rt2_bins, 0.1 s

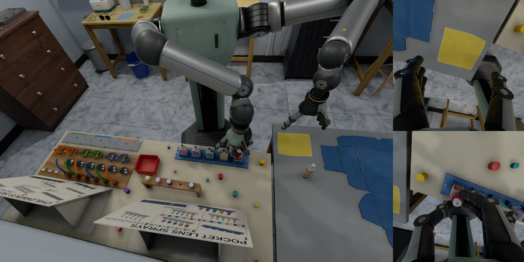R 498 117 856, 0 1 -100, 22 -98 -1, 14, tips 0 -18 145, 23 10 146, 0 13 147, -23 100 132. L 419 392 890, -1 0 -100, 4 -100 0, 126, tips 0 76 145, 23 -74 147, 0 -74 147, -23 -74 147. Base. Camera 916 24 1557, -60 -9 -79, 1 99 -12

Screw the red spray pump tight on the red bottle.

0 128 130 129 127 126 84 254 128 129 128 128 127 128 128 128 128 128 125 131 128 128 128 128 128 128 0 128 128 128 128 128 128 128 128 128 128 128 128 128 128 128
